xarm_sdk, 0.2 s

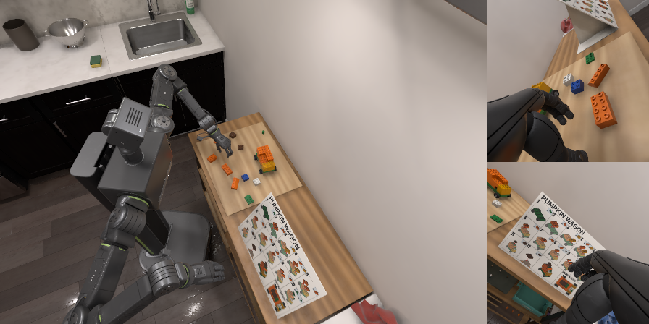R 359 -338 1152, 0 0 -100, 91 42 0, 81, tips 13 -10 103, 18 89 104, 3 90 105, -11 90 102, -24 88 86. L 320 319 904, 9 -4 -100, -88 46 -10, 44, tips 12 -11 105, 20 -67 105, 5 -68 105, -9 -34 56, -19 -34 49. Base. Camera 480 -497 2068, -4 55 -83, 99 10 2
right.set_servo_cartesian([359.5, -338.4, 1152.2, 180.0, -0.2, 115.0])
right.set_gripper_position(850)
right.move_thumb(12.6, -10.4, 103.3)
right.move_index(17.7, 89.0, 104.3)
right.move_middle(3.3, 89.6, 105.3)
right.move_ring(-10.5, 89.9, 102.2)
right.move_little(-23.7, 87.8, 85.8)
left.set_servo_cartesian([320.3, 318.7, 904.0, -174.5, 0.5, -117.7])
left.set_gripper_position(462)
left.move_thumb(12.2, -11.1, 104.6)
left.move_index(19.8, -67.2, 105.4)
left.move_middle(5.1, -67.7, 105.0)
left.move_ring(-8.5, -33.8, 55.6)
left.move_little(-18.6, -33.7, 49.2)
base.move(0.0, 0.0, 0.0)

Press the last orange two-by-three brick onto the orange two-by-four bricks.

right.set_servo_cartesian([359.1, -338.4, 1152.1, 179.9, -0.2, 115.0])
right.move_thumb(12.5, -10.3, 103.3)
left.set_servo_cartesian([265.5, 319.3, 885.8, -173.8, 0.4, -128.7])
left.move_thumb(12.2, -10.6, 104.7)
left.move_index(19.8, -67.1, 105.4)
left.move_middle(5.0, -68.0, 105.7)
left.move_ring(-8.6, -33.6, 54.9)
left.move_little(-18.1, -33.2, 48.6)
base.move(-0.1, -0.1, 0.0)
